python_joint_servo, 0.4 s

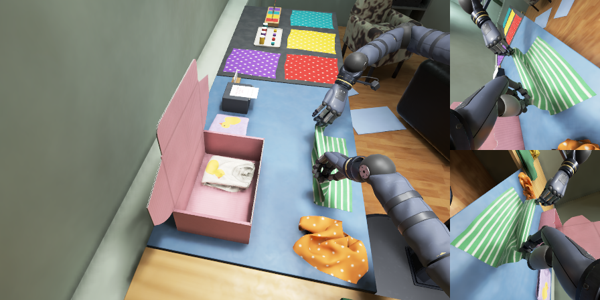R joints 65 64 -73 118 83 -48 -43, 493 -178 903, 38 -3 -93, 8 100 0, 0, tips 13 52 119, 21 56 126, 4 58 127, -12 50 122, -28 51 109. L joints 73 50 -82 117 72 -48 -26, 495 89 901, 38 2 -93, -6 100 0, 0, tips 16 -54 121, 23 -63 125, 5 -39 121, -12 -50 122, -27 -52 109. Torso joints 655. Base. Camera 688 649 1588, 14 -66 -73, -98 -19 -1
right.servo_j([1.136, 1.109, -1.272, 2.057, 1.456, -0.844, -0.743])
right.gripper.move(0.000)
right.move_thumb(0.013, 0.052, 0.119)
right.move_index(0.021, 0.056, 0.126)
right.move_middle(0.004, 0.058, 0.127)
right.move_ring(-0.012, 0.050, 0.122)
right.move_little(-0.028, 0.051, 0.109)
left.servo_j([1.274, 0.879, -1.439, 2.047, 1.262, -0.833, -0.449])
left.gripper.move(0.000)
left.move_thumb(0.016, -0.054, 0.121)
left.move_index(0.023, -0.063, 0.125)
left.move_middle(0.005, -0.039, 0.121)
left.move_ring(-0.012, -0.050, 0.122)
left.move_little(-0.027, -0.052, 0.109)
torso.move(0.655)
base.move(0.000, 0.000, 0.000)

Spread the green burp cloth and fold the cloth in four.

right.servo_j([1.100, 1.152, -1.281, 2.131, 1.372, -0.794, -0.698])
right.move_thumb(0.019, 0.074, 0.105)
right.move_index(0.019, 0.035, 0.115)
right.move_middle(0.005, 0.044, 0.120)
right.move_little(-0.027, 0.051, 0.109)
left.servo_j([1.240, 0.906, -1.447, 2.130, 1.132, -0.825, -0.370])
left.move_thumb(0.020, -0.080, 0.104)
left.move_index(0.020, -0.044, 0.117)
left.move_middle(0.005, -0.036, 0.119)
